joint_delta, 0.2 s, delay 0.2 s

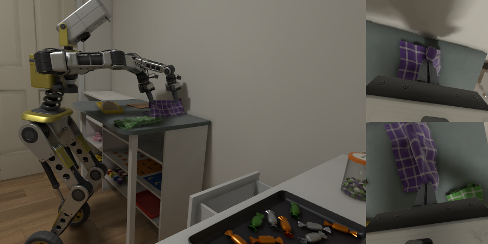R joints 98 -21 -103 63 83 -64 48, 449 232 897, 36 23 -90, 65 -76 6, 3. L joints 101 47 -111 70 86 -70 66, 593 382 896, 27 16 -95, 66 -75 6, 2. Torso joints 349. Base. Camera 675 -1319 1142, -1 97 -23, 100 3 7

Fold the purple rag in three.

R503533498534491498527502 L488462512473503503488501 B500500527
